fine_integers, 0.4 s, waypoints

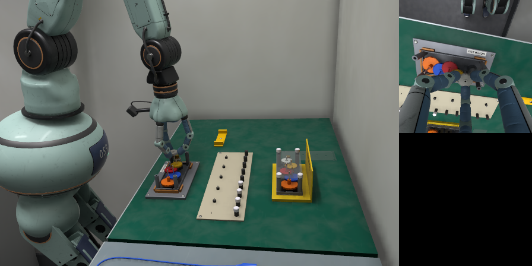R 297 -110 72, 0 0 -100, 49 87 0, 20, tips 0 -19 146, 16 9 146, -15 9 146. Base. Camera 426 -980 475, -6 92 -38, 100 3 -8
29683,-10957,7228,-7873,-30403,30,2041,0,-1865,14578,1591,900,14581,-1531,885,14593,0,0,0

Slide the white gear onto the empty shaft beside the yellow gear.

29691,-10960,6852,-7866,-30412,31,546,0,-1422,14429,1031,601,14352,-915,598,14348,-10,-11,0
